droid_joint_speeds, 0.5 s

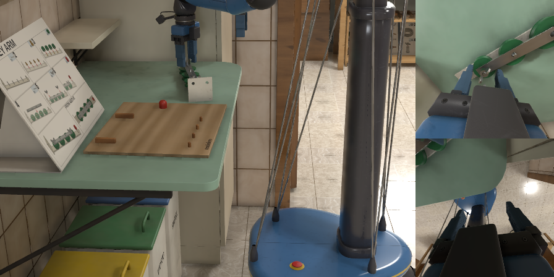R joints -11 -24 134 0 -110 14, 272 -177 130, 0 0 -100, -4 -100 0, 94. L joints -40 20 72 0 -92 -169, 447 -88 49, 0 0 -100, 48 88 0, 52. Torso joints 805. Base. Camera 176 1997 597, 9 -93 -36, -100 -9 -2

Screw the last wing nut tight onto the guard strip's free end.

[0.00, 0.00, 0.00, 0.00, 0.00, 0.00, 0.00, 0.00, 0.00, 0.01, -0.01, 0.00, 1.09, 0.45, 0.000, 0.000, 0.000, 0.000]
